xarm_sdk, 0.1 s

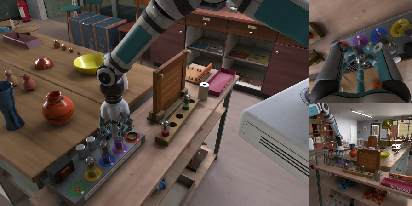R 539 379 130, 0 0 -100, 78 62 0, 29, tips 0 -21 145, 21 -7 145, 14 20 146, -13 19 146, -21 -7 145. Base. Camera -105 638 746, 68 -45 -58, -55 -83 0
arm.set_servo_cartesian([538.9, 379.5, 130.2, -179.8, 0.2, 128.4])
arm.set_gripper_position(158)
arm.move_thumb(0.0, -21.0, 144.8)
arm.move_index(21.4, -7.2, 145.3)
arm.move_middle(13.7, 19.6, 145.6)
arm.move_ring(-13.0, 19.3, 146.0)
arm.move_little(-20.7, -6.6, 145.3)
base.move(0.0, 0.0, 0.0)

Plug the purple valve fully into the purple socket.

arm.set_servo_cartesian([538.7, 378.5, 119.0, -179.9, 0.2, 128.5])
arm.set_gripper_position(148)
arm.move_thumb(0.0, 13.0, 118.8)
arm.move_index(-22.6, 9.8, 101.3)
arm.move_middle(-13.6, -21.2, 99.5)
arm.move_ring(14.0, -22.7, 98.0)
arm.move_little(23.3, 10.4, 101.3)
base.move(0.0, -0.1, 0.0)
